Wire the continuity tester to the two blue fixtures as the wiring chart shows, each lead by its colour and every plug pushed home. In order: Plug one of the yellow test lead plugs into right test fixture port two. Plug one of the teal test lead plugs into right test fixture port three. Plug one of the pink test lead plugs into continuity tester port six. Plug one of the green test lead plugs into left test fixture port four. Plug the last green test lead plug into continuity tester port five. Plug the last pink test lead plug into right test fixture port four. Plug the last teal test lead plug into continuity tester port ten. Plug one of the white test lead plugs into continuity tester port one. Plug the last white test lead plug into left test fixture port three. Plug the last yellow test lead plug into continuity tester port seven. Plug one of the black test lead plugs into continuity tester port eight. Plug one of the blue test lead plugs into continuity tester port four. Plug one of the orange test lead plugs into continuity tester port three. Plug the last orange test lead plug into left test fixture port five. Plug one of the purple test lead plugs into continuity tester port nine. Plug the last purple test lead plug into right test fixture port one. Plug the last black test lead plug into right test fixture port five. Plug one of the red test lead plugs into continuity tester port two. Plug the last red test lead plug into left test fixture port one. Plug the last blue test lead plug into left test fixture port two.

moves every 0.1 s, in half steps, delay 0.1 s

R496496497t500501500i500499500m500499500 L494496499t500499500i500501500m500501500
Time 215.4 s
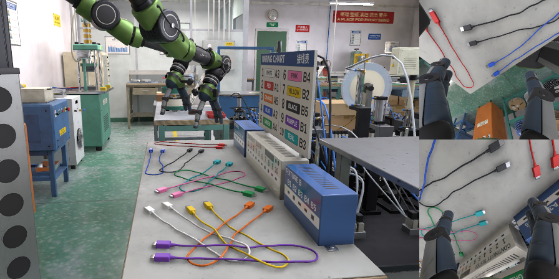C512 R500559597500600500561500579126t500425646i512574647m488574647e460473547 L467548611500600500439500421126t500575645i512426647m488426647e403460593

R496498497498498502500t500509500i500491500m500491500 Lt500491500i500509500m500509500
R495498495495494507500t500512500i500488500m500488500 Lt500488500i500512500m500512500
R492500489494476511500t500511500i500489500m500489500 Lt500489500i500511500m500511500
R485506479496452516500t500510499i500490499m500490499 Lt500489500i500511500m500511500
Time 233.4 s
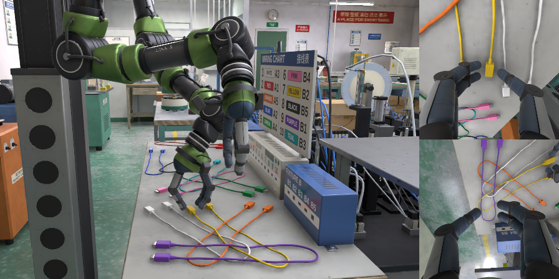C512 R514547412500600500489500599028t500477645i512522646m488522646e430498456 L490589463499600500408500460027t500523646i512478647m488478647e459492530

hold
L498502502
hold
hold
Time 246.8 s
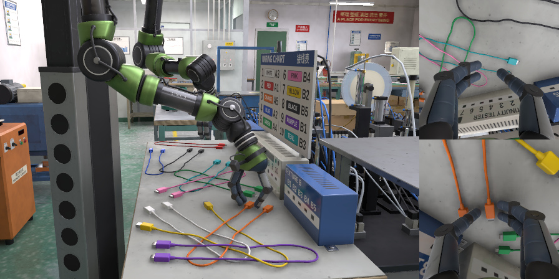C512 R528591472500600500416500555028t500477645i512522646m488522646e434500478 L499562557500600500526500596027t500522646i512479646m488478646e441495607

R498502501
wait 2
R496500501501500502500t500504500i500497500m500497500
R494500502i500496500m500496500
Rt500505500
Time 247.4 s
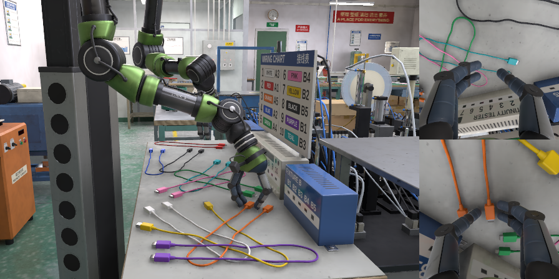C512 R528591472500600500416500555024t500479645i512520646m488520646e434500478 L499562557500600500526500596027t500522646i512479646m488478646e441495607

Rt500505500i500496500m500496500
Ri500496500m500496500
Rt500505500
Rt500505500i500496500m500496500
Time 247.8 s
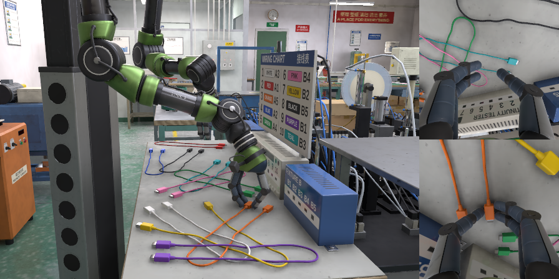C512 R527591472500600500416500555016t500483645i512516646m488516646e434500478 L499562557500600500526500596027t500522646i512479646m488478646e441495607

Rt500499500i500499500m500496500
R498494499t500510496i500493498m500493498
R496486501t500521489i500484493m500485493
R494468502500508500500t500529483i500478489m500479489
R490454503500518500500t500527485
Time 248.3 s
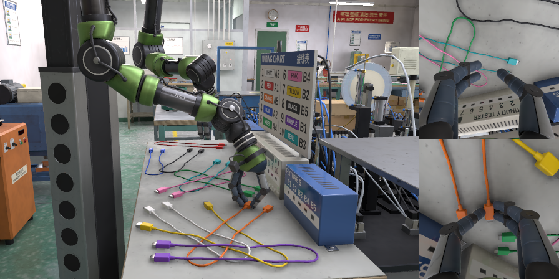C512 R527591472500600500416500555012t500486645i512515646m488515646e434500478 L499562557500600500526500596027t500522646i512479646m488478646e441495607

R482448503506540500500i500477490m500478490
R474450503515560500500
R467454501518578499500i500477489
R463460500519590501500
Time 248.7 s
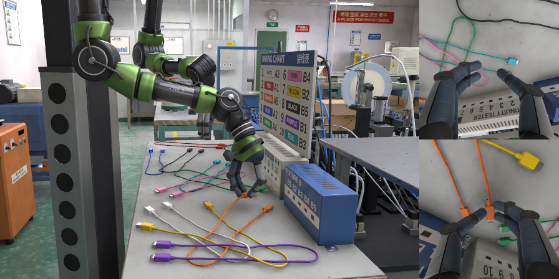C512 R524583473500600504431497572010t500487644i512515646m488515646e429500477 L499562557500600500526500596027t500522646i512479646m488478646e441495607

R460464499517598502500
R459468501517600502500
R455474504515602500500
R452480505515602500500
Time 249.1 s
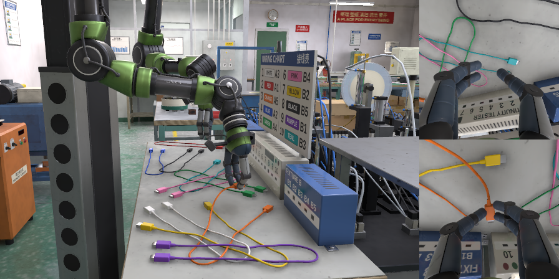C512 R518577473505599513477488597010t500487644i512515646m488515646e427500477 L499562557500600500526500596027t500522646i512479646m488478646e441495607

R448486506513602501500
R446490509515600500500t500525487m500477489
R442494508515600500500
R440498508515602500500
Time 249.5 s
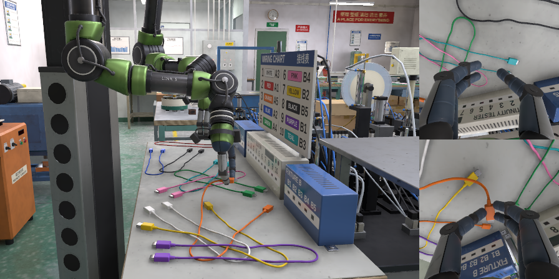C512 R512575474513598516525481595010t500487644i512515646m488515646e424500477 L499562557500600500526500596027t500522646i512479646m488478646e441495607

R438500507515602502500
R433502506515602502500
R433500504515600502500
R433500504515600502500
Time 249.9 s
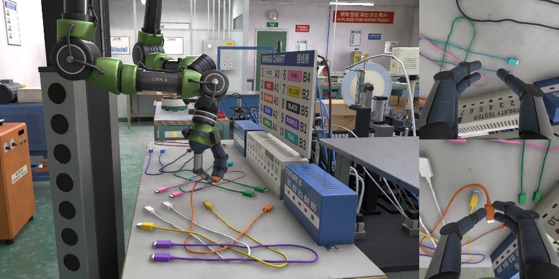C512 R502575476522597514571474565010t500487644i512515646m488515646e418499477 L499562557500600500526500596027t500522646i512479646m488478646e441495607

R433498504515602502500
R433498506516602504500
R433496506516602504500
R436496507514602506500
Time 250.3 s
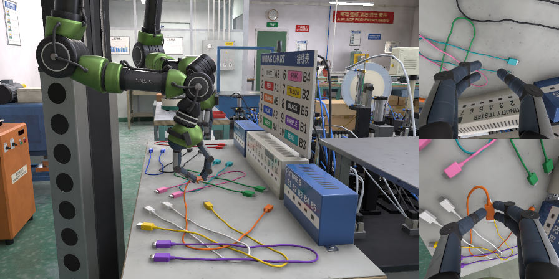C512 R492575476528596508595471515010t500487644i512515646m488515646e409498478 L499562557500600500526500596027t500522646i512479646m488478646e441495607

R436496509515600508500
R439498511515600508500
R441500512515600510500
R446504513515602510500t500524488i500476489
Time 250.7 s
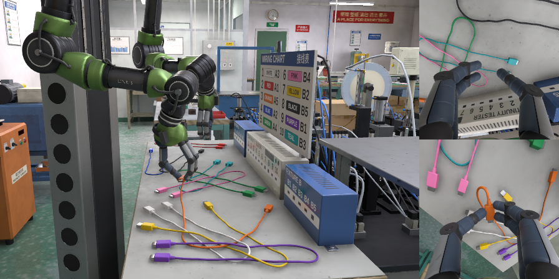C512 R482574477526596500588476460010t500487644i512515646m488515646e400495482 L498562557500600500526500596027t500522646i512479646m488478646e441495607

R450506514515602510500
R454510513515602510500
R458514512515602508500
R461516509515602508500
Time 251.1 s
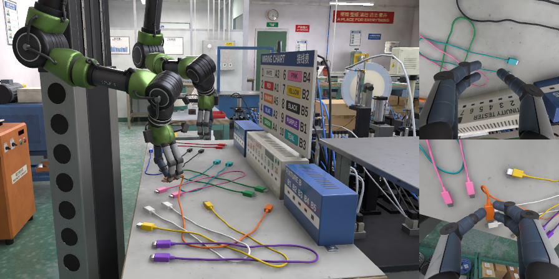C512 R474575479519598495554485417010t500487644i512515646m488515646e392492486 L498562557500600500526500596027t500522646i512479646m488478646e441495607

R465520508515600508500
R470522504514600506500
R472524504512600507500
R473526501512602507500
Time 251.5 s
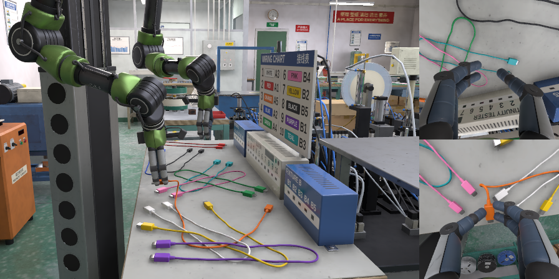C512 R468578480511599494502494400010t500487644i512515646m488515646e387489493 L498562557500600500526500596027t500522646i512479646m488478646e441495607

R475528499512602507500
R473532499514600506500
R474532503512592507500
R474534505512580507500
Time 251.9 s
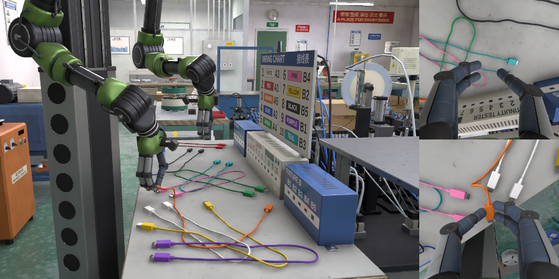C512 R464583480504600497449499414010t500487644i512515646m488515646e384485499 L498562557500600500526500596027t500522646i512479646m488478646e441495607

R480538503505558505500
R486542502501536504500
R492532500498518501500
R496520499498508501500
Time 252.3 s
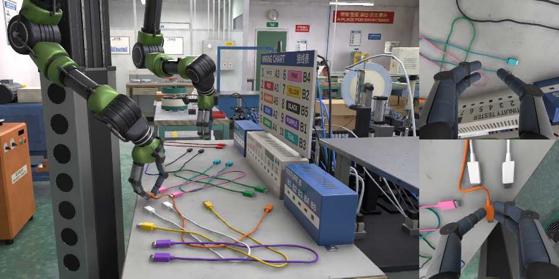C512 R460589481500600501421500438010t500487644i512515646m488515646e382484500 L498562557500600500526500596027t500522646i512479646m488478646e441495607

hold
hold
hold
hold
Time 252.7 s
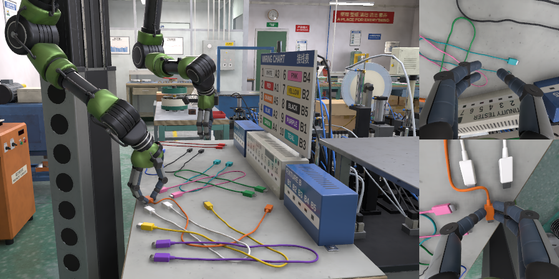C512 R459591481500600500419500441010t500487644i512515646m488515646e382484499 L498562557500600500526500596027t500522646i512479646m488478646e441495607

hold
hold
R501500496
hold
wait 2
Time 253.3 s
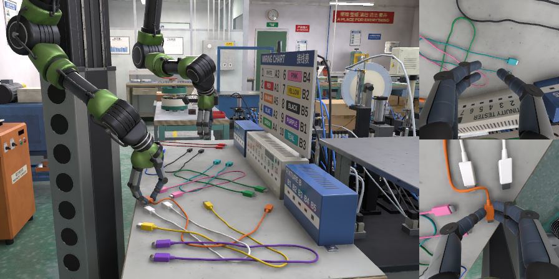C512 R460591481500600500419500441010t500487644i512515646m488515646e382484499 L498562557500600500526500596027t500522646i512479646m488478646e441495607

Rt500523489i500476488m500476488
hold
hold
R494476502500498500500
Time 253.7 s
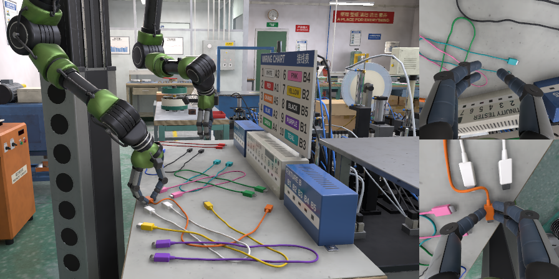C512 R460591481500600500419500441011t500487644i512514646m488514646e383484500 L498562557500600500526500596027t500522646i512479646m488478646e441495607

R488452503500494500500
R479430508500490500500
R474420511500488500500
R467418517500486500500
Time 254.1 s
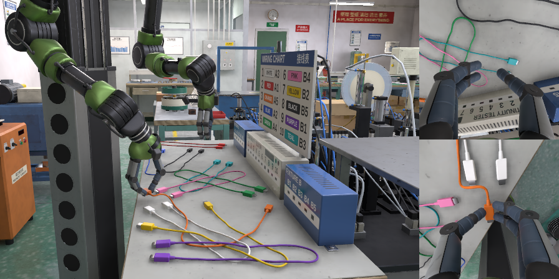C512 R458584481500600500421500439011t500486644i512514646m488514646e380482502 L498562557500600500526500596027t500522646i512479646m488478646e441495607

R463424523500486500500
R462448534500480500500
R464478541500476500500
R474518542500476500500
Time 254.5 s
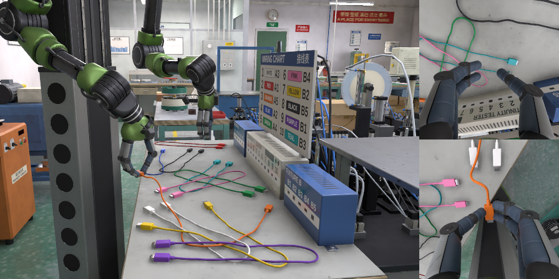C512 R452573485500600500427500432011t500486644i512514646m488514645e372475506 L498562557500600500526500596027t500522646i512479646m488478646e441495607

R484550538500480500500
R496574532500486500500
R508582529
R516578527
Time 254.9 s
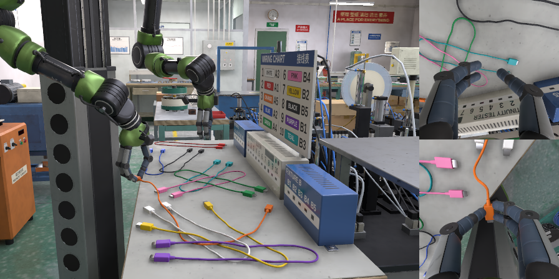C512 R449581491499600499435499424011t500486644i512514646m488514645e366476475 L498562557500600500526500596027t500522646i512479646m488478646e441495607

R522564525
R517544518
hold
R504510505
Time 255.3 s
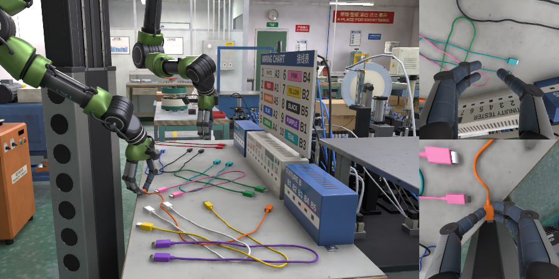C512 R452591494499600499435499424011t500486644i512514646m488514645e377481459 L499562557500600500526500596027t500522646i512479646m488478646e441495607

hold
R500500500500498500500
R500500500
hold
